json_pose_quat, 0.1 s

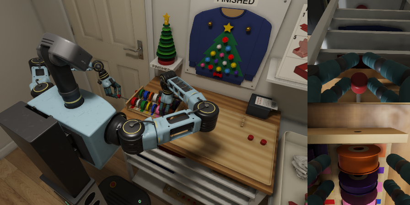R 462 -168 66, 0 0 -100, -100 -3 0, 65, tips 19 -41 131, 19 41 131, -19 40 131, -19 -41 131. L 450 210 41, 2 -42 -91, 100 3 0, 3, tips 19 12 129, 19 -7 128, -19 -17 131, -19 18 131. Base. Camera -219 -510 802, 63 40 -66, 51 -86 -4
{"right": {"position": [0.462, -0.168, 0.066], "rotation": [0.000, 0.718, -0.696, -0.001], "gripper": 0.065, "thumb": [0.019, -0.041, 0.131], "index": [0.019, 0.041, 0.131], "middle": [-0.019, 0.040, 0.131], "ring": [-0.019, -0.041, 0.131]}, "left": {"position": [0.450, 0.210, 0.041], "rotation": [0.155, 0.680, 0.701, -0.149], "gripper": 0.003, "thumb": [0.019, 0.012, 0.129], "index": [0.019, -0.007, 0.128], "middle": [-0.019, -0.017, 0.131], "ring": [-0.019, 0.018, 0.131]}, "base": [0.000, 0.000, 0.000]}

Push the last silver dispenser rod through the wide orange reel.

{"right": {"position": [0.462, -0.168, 0.050], "rotation": [0.000, 0.718, -0.696, 0.001], "gripper": 0.057, "thumb": [0.019, -0.036, 0.131], "index": [0.019, 0.037, 0.131], "middle": [-0.019, 0.035, 0.131], "ring": [-0.019, -0.036, 0.131]}, "left": {"position": [0.450, 0.184, 0.042], "rotation": [0.156, 0.680, 0.701, -0.149], "index": [0.019, -0.007, 0.127], "middle": [-0.019, -0.008, 0.128], "ring": [-0.019, 0.009, 0.128]}}
